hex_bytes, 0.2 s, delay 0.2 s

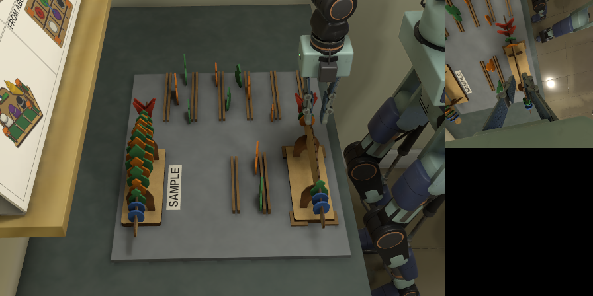R 190 882 952, -1 100 1, 100 0 2, 20. Base. Camera 1097, -1 72 70, 100 1 0

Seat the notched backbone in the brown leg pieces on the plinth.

7338018687ED7B8801DAE800800800
